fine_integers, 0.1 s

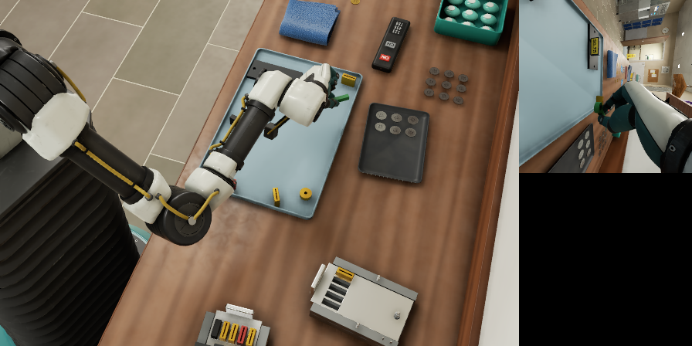R 550 -420 85, 56 -36 -75, 55 84 0, 0, tips 15 38 124, 16 58 125, 7 45 63, -10 42 56, -22 42 51. Base. Camera -268 -846 1192, 43 33 -84, 61 -79 0
55026,-42035,8480,6941,23297,-2650,0,1505,3767,12415,1595,5753,12543,670,4492,6271,-1031,4166,5634,-2180,4166,5106,0,0,0

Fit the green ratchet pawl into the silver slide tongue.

52454,-44775,8611,9001,22733,-3420,0,1608,4359,12216,1695,5098,12340,666,4489,6303,-1036,4263,5591,-2136,4161,5090,2,3,1
